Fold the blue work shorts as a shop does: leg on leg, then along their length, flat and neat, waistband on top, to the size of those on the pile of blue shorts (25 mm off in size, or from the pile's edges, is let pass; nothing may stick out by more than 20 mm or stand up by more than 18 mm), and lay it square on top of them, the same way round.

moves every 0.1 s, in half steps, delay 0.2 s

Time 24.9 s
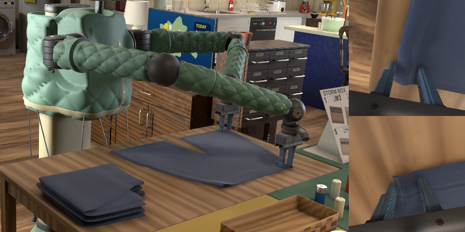C516 R614676722500600500425500434033e492587704 L567676824500600500425500434031e578590945

R495502497 L495500497
R495500497500500500495 L493498498500500500495
hold
R497502500500500500497
hold
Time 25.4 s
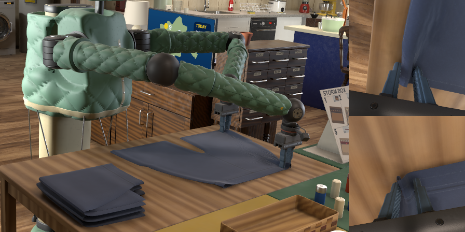C516 R613676722499600500425500434023e492587703 L566676823500600500425500434021e578590945

hold
hold
R496500501500500497497 L497498500500500500495
R494500499500500497495 L496498498
R496500498500500500495
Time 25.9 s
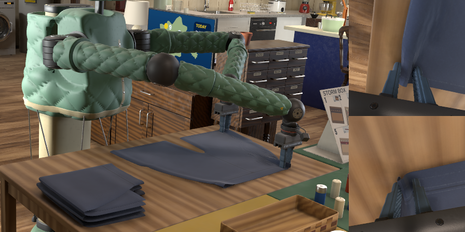C516 R613676722499600500425499434017e492587703 L566676823500600500425500434021e578590945

R496500498 L496498498502502499495
R494500499502500499497 L496498498
L495498497500500500496
R496500498500500500497
L496498501500500500497
